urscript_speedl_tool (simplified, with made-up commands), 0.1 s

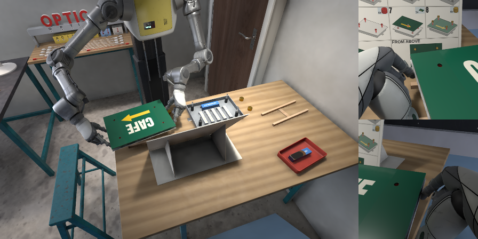R -384 738 614, 51 82 24, 39 3 -92, 59, tips 10 -1 134, 15 103 136, 7 47 81, -11 43 72. L -82 740 753, -51 82 -25, -45 -2 89, 61, tips 10 0 133, 14 -108 135, 7 -47 78, -11 -44 70. Base. Camera 819, -3 71 70, 100 4 0

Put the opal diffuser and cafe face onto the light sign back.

right: speedl(in_tool([0.022, -0.002, -0.025, 0.00, 0.00, 0.00]), a=5)
right: rq_move(115)
right: set_thumb([0.000, 0.000, 0.000])
right: set_index([0.000, 0.000, 0.000])
right: set_middle([0.000, 0.000, 0.000])
right: set_ring([0.000, 0.000, 0.000])
left: speedl(in_tool([0.014, 0.001, -0.027, 0.00, 0.00, 0.00]), a=5)
left: rq_move(109)
left: set_thumb([0.000, 0.000, 0.000])
left: set_index([0.000, 0.000, 0.000])
left: set_middle([0.000, 0.000, 0.000])
left: set_ring([0.000, 0.000, 0.000])
set_base([0.000, 0.000, 0.00])
